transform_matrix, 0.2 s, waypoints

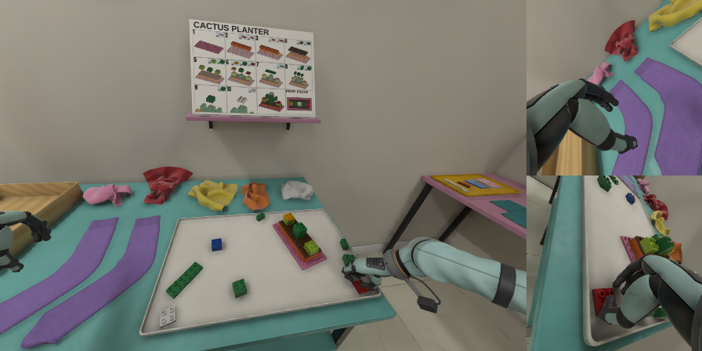R 396 -371 9, 0 -1 -100, 69 72 0, 8, tips 14 25 89, 14 55 92, 5 36 62. L 521 336 187, 0 0 -100, -100 -8 0, 53, tips 13 -6 104, 18 -72 106, 3 -72 105. Base. Head -15 18. Camera 206 -23 504, 83 -24 -51, -25 -97 6
right matrix: -0.720 0.694 0.004 0.396 0.694 0.720 -0.006 -0.371 -0.007 -0.001 -1.000 0.009; gripper: 0.008; thumb: 0.014 0.025 0.089; index: 0.014 0.055 0.092; middle: 0.005 0.036 0.062
left matrix: 0.081 -0.997 0.002 0.521 -0.997 -0.081 0.000 0.336 0.000 -0.002 -1.000 0.187; gripper: 0.053; thumb: 0.013 -0.006 0.104; index: 0.018 -0.072 0.106; middle: 0.003 -0.072 0.105
base: 0.000 0.000 0.000
head: -0.257 0.310

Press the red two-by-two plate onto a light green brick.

right matrix: -0.726 0.687 -0.003 0.396 0.687 0.726 -0.004 -0.372 0.000 -0.005 -1.000 0.005; gripper: 0.003; thumb: 0.015 0.027 0.091; index: 0.015 0.050 0.092
left matrix: 0.082 -0.997 0.002 0.522 -0.997 -0.082 0.002 0.336 -0.002 -0.003 -1.000 0.186; gripper: 0.052; thumb: 0.013 -0.007 0.105
head: -0.257 0.311
